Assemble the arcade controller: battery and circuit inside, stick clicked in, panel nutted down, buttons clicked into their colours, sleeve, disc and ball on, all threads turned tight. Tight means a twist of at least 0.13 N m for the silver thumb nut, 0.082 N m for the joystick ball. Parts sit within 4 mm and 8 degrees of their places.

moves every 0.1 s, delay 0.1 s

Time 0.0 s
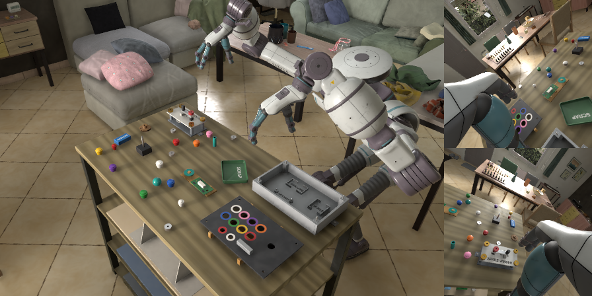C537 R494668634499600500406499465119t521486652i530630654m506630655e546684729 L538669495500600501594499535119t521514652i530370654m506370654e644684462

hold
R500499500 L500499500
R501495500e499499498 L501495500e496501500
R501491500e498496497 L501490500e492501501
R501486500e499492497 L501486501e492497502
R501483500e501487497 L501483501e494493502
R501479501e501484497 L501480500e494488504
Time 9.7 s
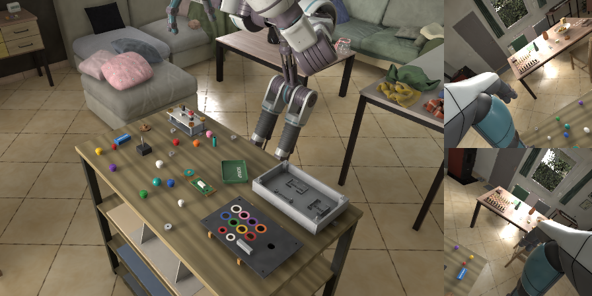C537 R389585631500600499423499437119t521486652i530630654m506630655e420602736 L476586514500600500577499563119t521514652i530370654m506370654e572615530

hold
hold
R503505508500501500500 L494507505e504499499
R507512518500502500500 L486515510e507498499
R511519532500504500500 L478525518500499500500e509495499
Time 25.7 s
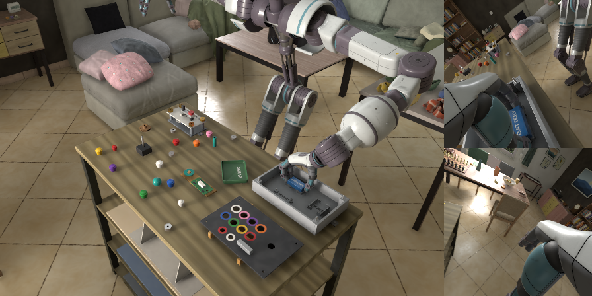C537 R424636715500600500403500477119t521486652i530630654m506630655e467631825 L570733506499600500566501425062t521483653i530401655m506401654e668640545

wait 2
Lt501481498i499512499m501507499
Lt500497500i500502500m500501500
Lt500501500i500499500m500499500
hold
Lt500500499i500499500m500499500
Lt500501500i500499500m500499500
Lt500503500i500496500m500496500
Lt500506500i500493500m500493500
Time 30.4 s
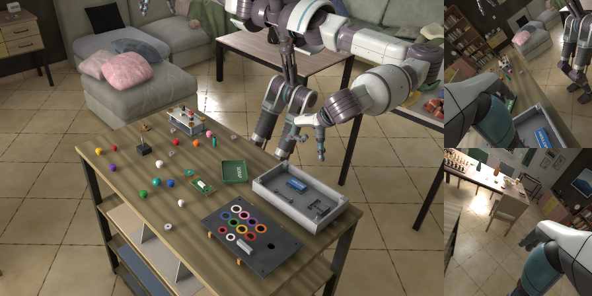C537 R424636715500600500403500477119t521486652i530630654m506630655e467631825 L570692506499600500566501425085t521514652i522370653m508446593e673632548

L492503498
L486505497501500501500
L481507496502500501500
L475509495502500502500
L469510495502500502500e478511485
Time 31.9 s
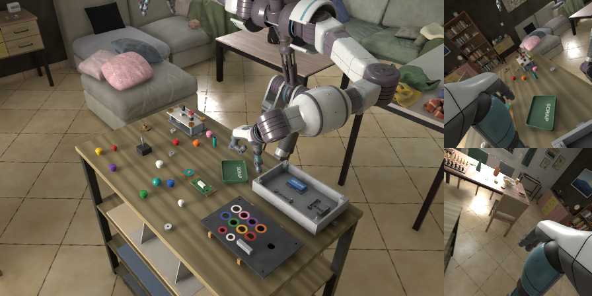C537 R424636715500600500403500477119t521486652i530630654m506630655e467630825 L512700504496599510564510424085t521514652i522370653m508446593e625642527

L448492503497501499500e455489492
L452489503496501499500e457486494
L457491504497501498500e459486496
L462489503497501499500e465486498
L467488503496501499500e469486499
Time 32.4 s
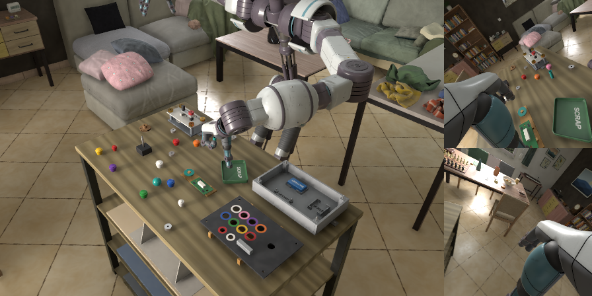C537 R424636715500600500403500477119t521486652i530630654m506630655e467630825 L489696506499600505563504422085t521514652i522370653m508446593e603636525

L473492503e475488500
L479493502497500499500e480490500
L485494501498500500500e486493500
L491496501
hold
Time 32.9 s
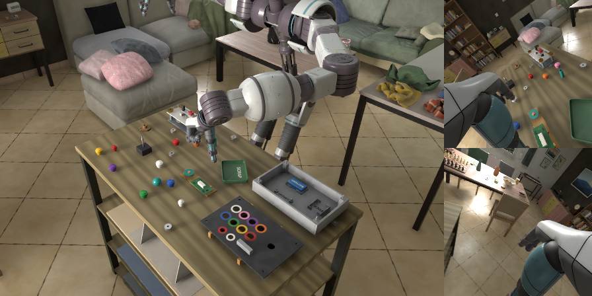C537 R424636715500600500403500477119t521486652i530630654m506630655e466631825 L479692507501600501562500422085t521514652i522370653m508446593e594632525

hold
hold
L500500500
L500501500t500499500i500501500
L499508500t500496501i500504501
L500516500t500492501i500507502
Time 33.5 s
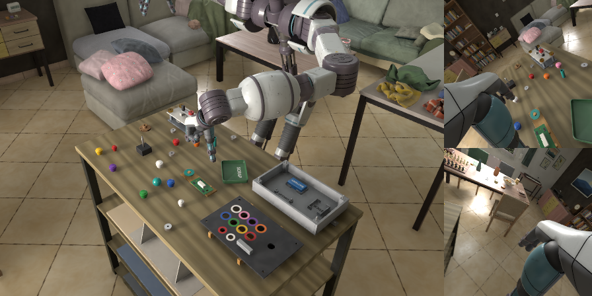C537 R424636715500600500403500477119t521486652i530630654m506630655e467631825 L479692507500600501562500422084t521513652i522371653m508446593e594632525

L500529500t500490501i500510501
L500537499t500489501i500511501e498513500
L499546499t500490500i500511500e496516501
L499549499t500489500i500510500e495518501
L499548500t500489500i500510500e495520502
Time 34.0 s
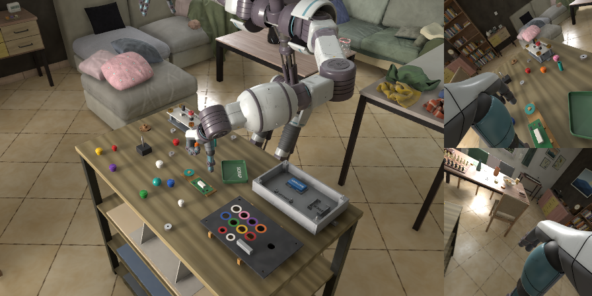C537 R424636715500600500403500477119t521486652i530630654m506630655e467631825 L478709506501600501562501422061t522498653i522387655m508446593e592639525

L500544500t500489500i500510500e496519502
L500532500t500489500i500511500e497514502
L501525500t500490500i500511500
L500513500t500491500i500505500
Lt500498500i500505500
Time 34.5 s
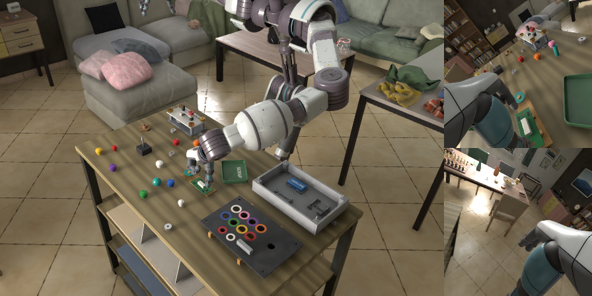C537 R424636715500600500403500477119t521486652i530630654m506630655e467630825 L479727506501600501562500422036t521482653i522404655m508446593e590647526

Lt500498500i500504500
Lt500497500
Lt500492499i500507499m500500499
L500501500t500499500i500501500m500499500
L501503500499500500500t499500500m500500501
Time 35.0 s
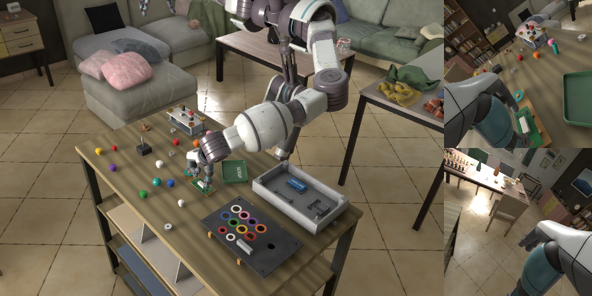C537 R424636715500600500403500477119t521486652i530630654m506630655e467630825 L479728507501600501562500422026t522475653i522410654m508446592e590647526

L502505501t500502500m500500501
L502506501
L501506500
L500506499
L499506500
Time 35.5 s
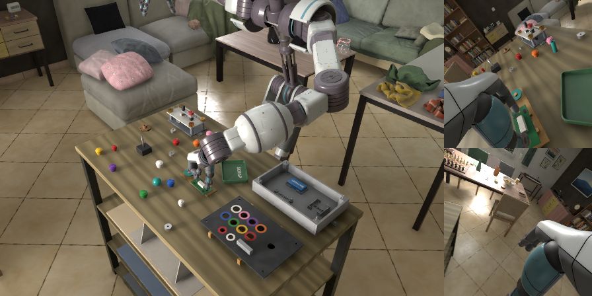C537 R424636715500600500403500477119t521486652i530630654m506630655e467630825 L479730507501600500562500422029t521476653i522409655m509446593e590647526

L499506500
L500506500
L500506500
L500500500i499499500
hold
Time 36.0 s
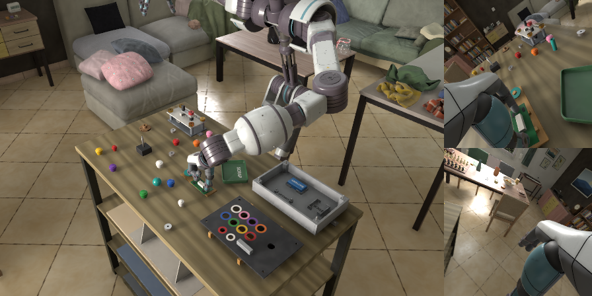C537 R424636715500600500403500477119t521486652i530630654m506630655e467630825 L479732507500600500562500422029t521476653i522409655m509446593e590649526

L500500499
hold
hold
hold
L501500500t500497500i500503500
L501500500501499500500t500495500i501505500
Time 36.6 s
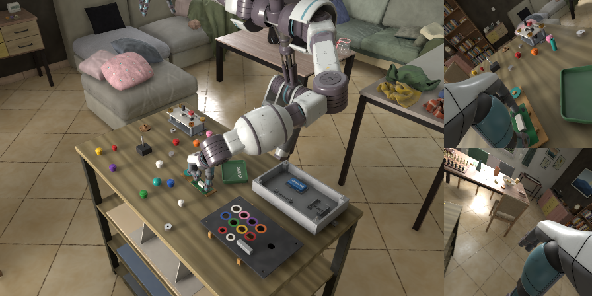C537 R424636715500600500403500477119t521486652i530630654m506630655e467630825 L479732507500600500562500422029t521476653i522408655m509446593e590649526

hold
Lt500496500i501505500
Lt500497500i500505500
Lt500497500i500505500
Lt500497500i500499500
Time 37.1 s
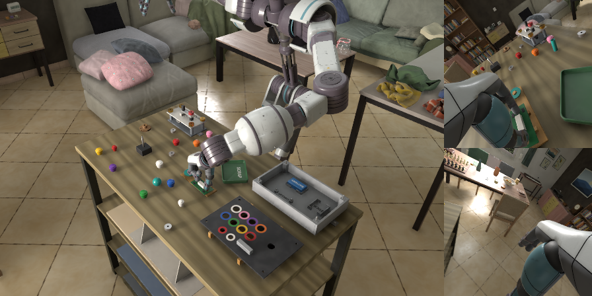C537 R424636715500600500403500477119t521486652i530630654m506630655e467630825 L479732507500600501563500422020t522471653i523414655m509446593e590649526

Lt500496500
Lt500498499i501504499m500500499
Lt500494498i501511498m500500497
Lt501489498i502516497m500501496
L500495500t501487497m500500496
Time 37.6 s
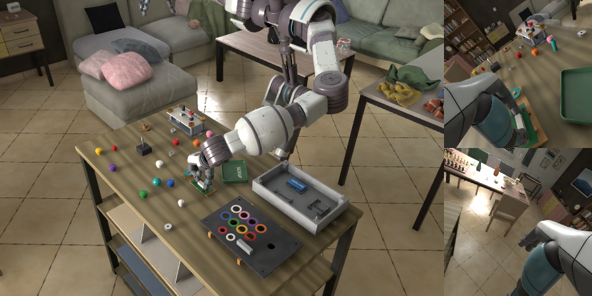C537 R424636715500600500403500477119t521486652i530630654m506630655e467630825 L479732507500600501563500422016t522468653i523418654m509446591e590649526

L500485500t501486497m500500496
L505473499m500500496
L514463498t501486497m500500496e519481497
L528461496m500500496e531480497
L540465494500499500500e542482499
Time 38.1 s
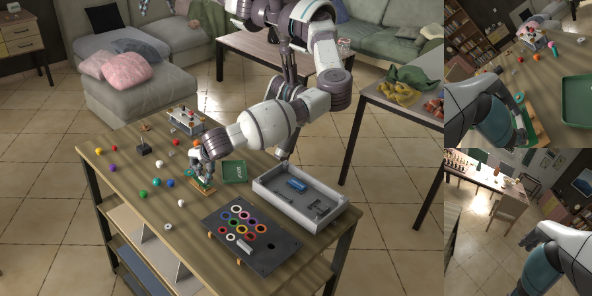C537 R423636715500600500403500477119t521486652i530630654m506630655e467630825 L481723506500600501563500422015t521468653i523418655m509446586e594645525

L550474492m500500496e548488501
L554483491e548491503
L556490491e550495506
L556493491501499500500t502487497m500499498e548496507
L557496491e547497509
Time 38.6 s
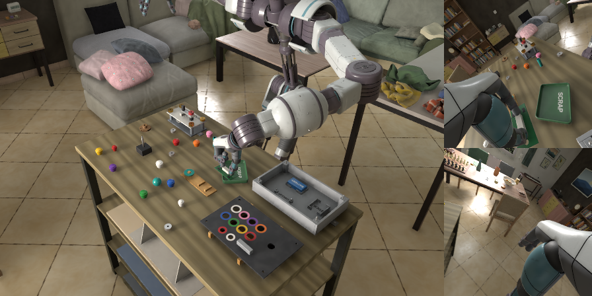C537 R424636715500600500403500477119t521486652i530630654m506630655e467630825 L508710502500600500564500423015t521467653i523418655m509446580e622638526

L557499491e543498510
L557502491500499499500e542498512
L557506491
L555512491
L553518491501499500500
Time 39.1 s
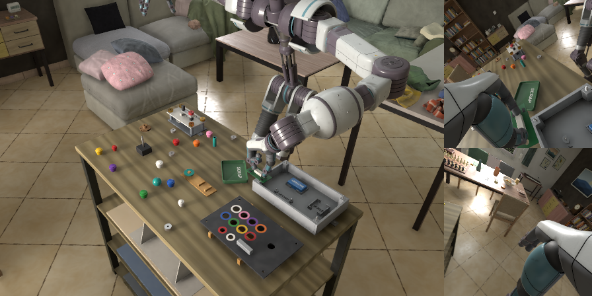C537 R424636715500600500403500477119t521486652i530630654m506630655e467630825 L533710497500600500565500424016t522468653i523418655m509445579e640637531

L546526492
L536533494
L523536496
L511531498
L502520499
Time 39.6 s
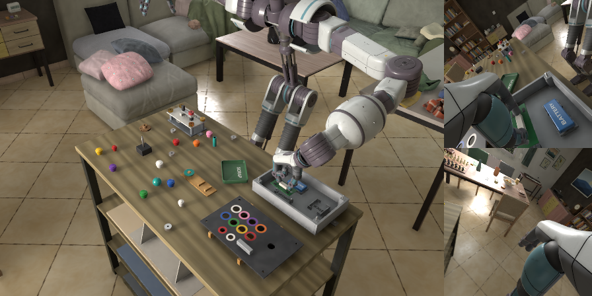C537 R424636715500600500403500477119t521486652i530630654m506630655e467630825 L555725493500600501566501425016t522468653i523418655m509445579e652641536

L499509500
hold
hold
hold
L500500500
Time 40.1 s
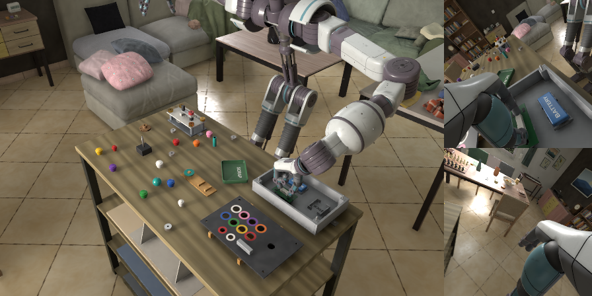C537 R424636715500600500403500477119t521486652i530630654m506630655e467630825 L555729493500600501566501424016t522468653i523418655m509445579e651641535

L499500500500499500500
L498500501500497500500
L499499501500497500500
hold
hold
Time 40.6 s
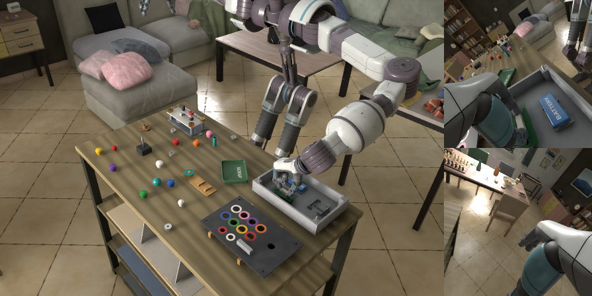C537 R424636715500600500403500477119t521486652i530630654m506630655e467630825 L555728493500600501568501427016t522468653i523418655m509445579e652641536

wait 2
L499501501
L499502501
L499503501
L499505500
L500506500
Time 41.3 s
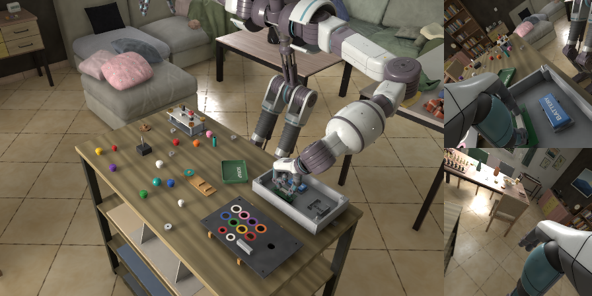C537 R424636715500600500403500477119t521486652i530630654m506630655e467630825 L554729494500600501568501426016t522468653i523418655m509445579e652641536

L500507500e497498498
L500500500
Le500501500
hold
hold
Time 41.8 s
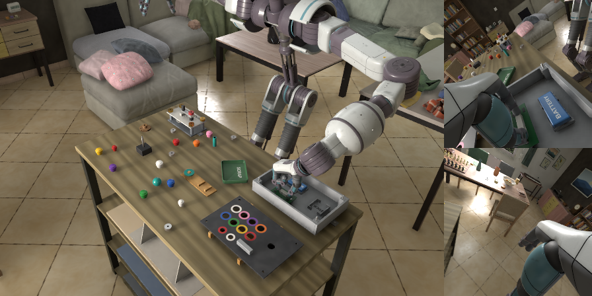C537 R424636715500600500403500477119t521486652i530630654m506630655e467630825 L554730493500600501568501426016t522468653i523418655m509445579e651641536

hold
hold
L500500499
L501501498
L501501499
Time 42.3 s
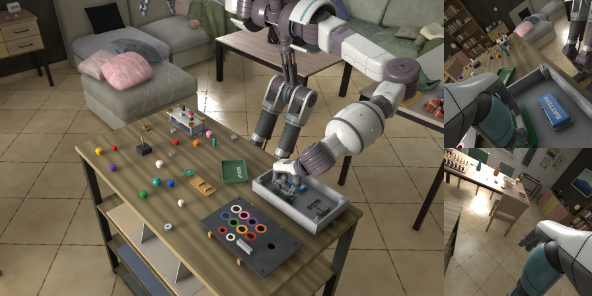C537 R424636715500600500403500477119t521486652i530630654m506630655e467630825 L554730493500600501568501426016t522468653i523418655m509445579e651641536

L501501501
hold
L499500501
L498500500
hold
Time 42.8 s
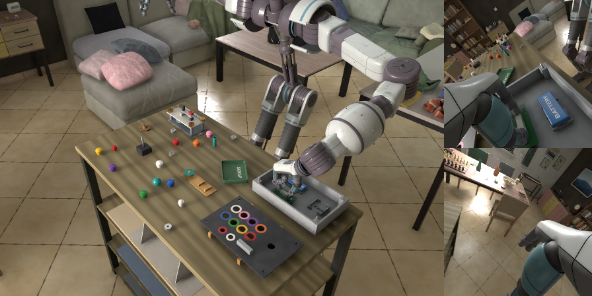C537 R424636715500600500403500477119t521486652i530630654m506630655e467630825 L554731493500600501568501427016t522468653i523418655m509445579e651642536

L499500499
L500500498500501500500
L501501499
L501501500
hold
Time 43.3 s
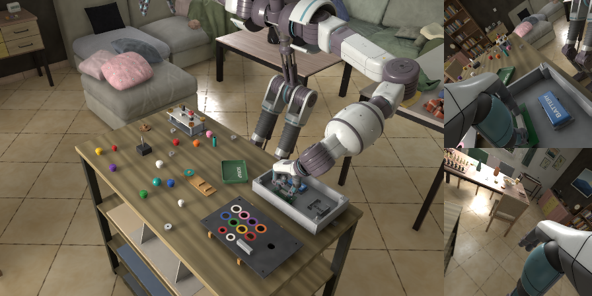C537 R424636715500600500403500477119t521486652i530630654m506630655e467630825 L554731493500600501567501426016t522468653i523418655m509445579e651642535

Lt502486497m500499499
hold
hold
hold
L500500501499500500500
L500501501
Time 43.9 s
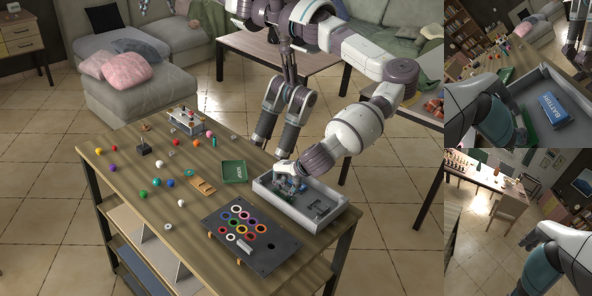C537 R424636715500600500403500477119t521486652i530630654m506630655e467630825 L554731493500600501567500426016t522467653i523418655m509444578e651642535

L500503500499500501500
L500504500
hold
L500500500
hold
hold
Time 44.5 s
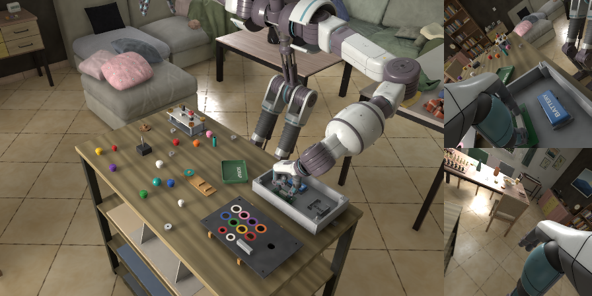C537 R424636715500600500403500477119t521486652i530630654m506630655e467630825 L554731493499600500567500426016t522467653i523418655m509444578e652642536

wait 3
Lt502491498i501509498
Lt500497500i500503500
Lt500501500i500499500
hold
Lt500501500i500499500
Lt500501500
Lt500503500i500497500
Lt500504500
hold
Lt500505500
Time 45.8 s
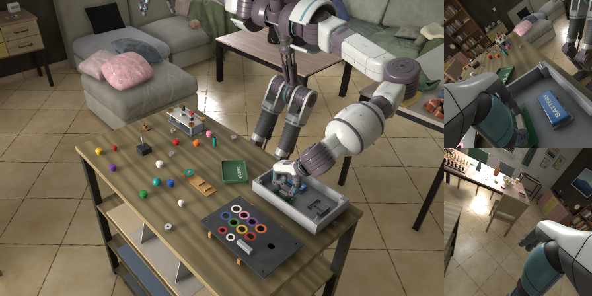C537 R424636715500600500403500477119t521486652i530630654m506630655e467630825 L554731493499600500567500426020t522470653i523414655m509444578e652642536

L500497500i499498500
L500487500t500505500
L501475500
L500468500t500500501m500501504
L500470500t500498501m500502509
L500481500m500501510
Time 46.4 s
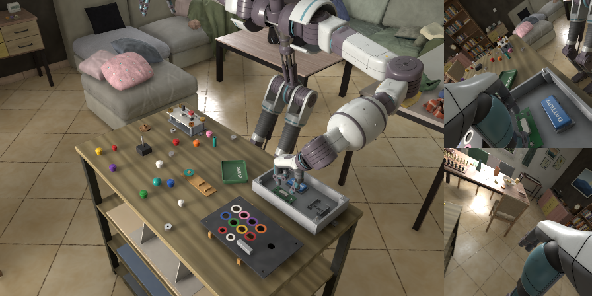C537 R424636715500600500403500477119t521486652i530630654m506630655e467630825 L554722493499600500567500426025t522474653i522413655m509445580e654640537

Lt499498500m500501509
Lm500500503
Lm500500503
Lm500500503
Lt500502500i500497500m500500504
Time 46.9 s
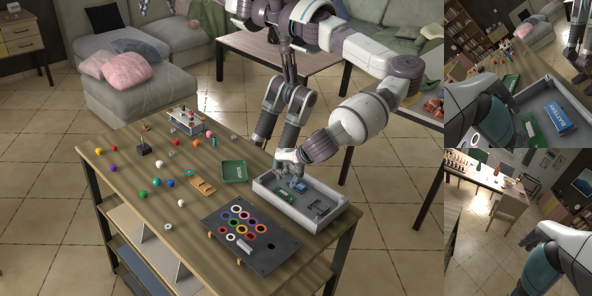C537 R424636715500600500403500477119t521486652i530630654m506630655e467630825 L554719493499600500567500426022t521472653i522412655m509446590e654639537

Lt500511502i501486502m499498518
Lt500526502i500472501m498485541
Lt500532500i504469500m496449556
Lt500530497i506474497m497434542
Lt500519496i507485497m499446519
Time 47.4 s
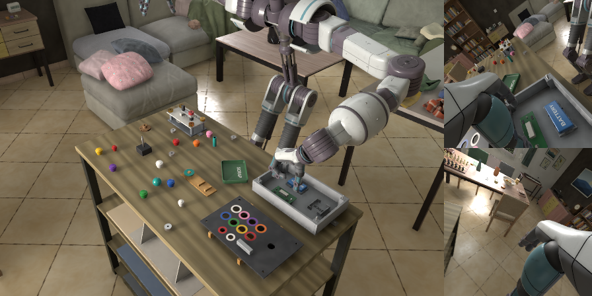C537 R424636715500600500403500477119t521486652i530630654m506630655e467630825 L554719493499600500567500426081t521500655i524381656m506417645e654639537

Lm501468503
Lm501485501
hold
hold
hold
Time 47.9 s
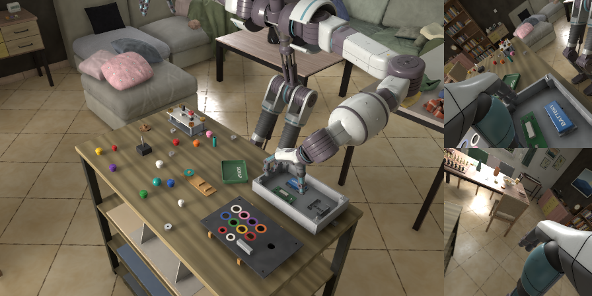C537 R424636715500600500403500477119t521486652i530630654m506630655e467630825 L554719493499600500567500426119t521514652i530374655m506370655e654639537

Lm500500499
L498498501t500492502i500501500m500503500
L493491504t500489502i500504500m500506500
L484485508t500486501i500506500m500509500
L471483515t500488500i500505499m500510500
L460486520t500490500i500503498m500511500
L451489525t500490500i500505499m500511500e476498489
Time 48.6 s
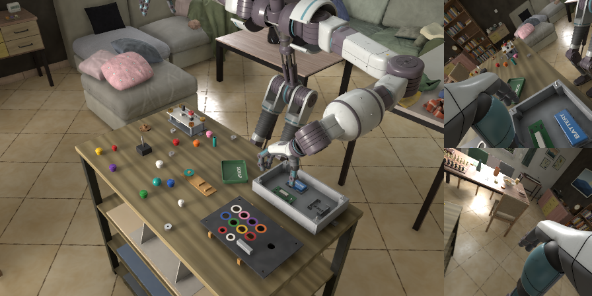C537 R424636715500600500403500477119t521486652i530630654m506630655e467630825 L546713498499600500567500426095t521497653i530384656m506380655e653639536

L448492526t500490500i500507499m500511500
L447494527500500500500t500495500i500509500m500511500
L448497527t500497500i500510500m500510500
L447498527t500498500i500505500m500505500e465502488
L447498526500501500500i500504500m500504500e463500489
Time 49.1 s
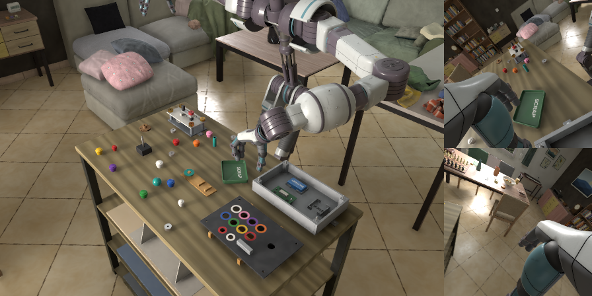C537 R424636715500600500403500477119t521486652i530630654m506630655e467630825 L518710513500600500567500426070t521487653i530396655m506398655e635640530

L447497527t500497500i500504500e462500490
L447497527t500495500i500504500m500503500e461501491
L448499527t500501500i501500500m500501500e459502492
L448498526t500500499i501500500m500499500e458502494
L447496526t500501500i500501500m500499500e455501495
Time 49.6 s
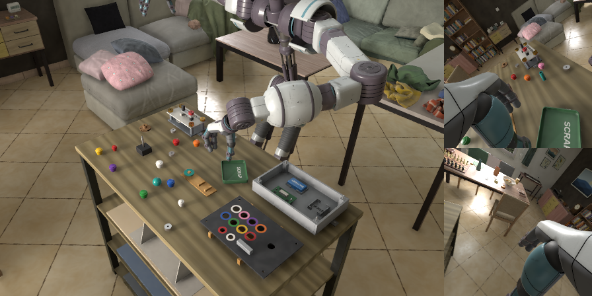C537 R424636715500600500403500477119t521486652i530630654m506630655e467630825 L492709526501600500567499425065t521485653i530399655m506400655e615640526

L447498527t500499500e455501497
L447499527e453502498
L447497527e453500500
L448499527e451500502
L448498527500500500500e451500505
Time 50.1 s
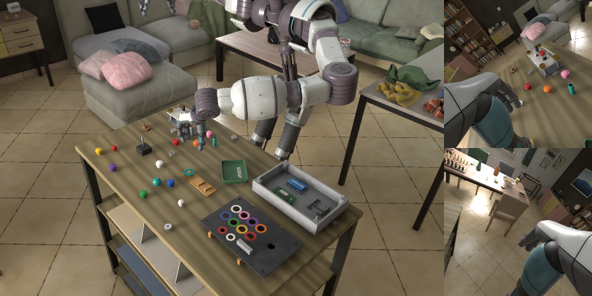C537 R424636715500600500403500477119t521486652i530630654m506630655e467630825 L466708541501600500567500425064t521484653i530400655m506400655e590640526

L447497526e450500507
L447498527e449501509
L447500527e450501511
L447499527500500501500e450500514
L447501527e449501517
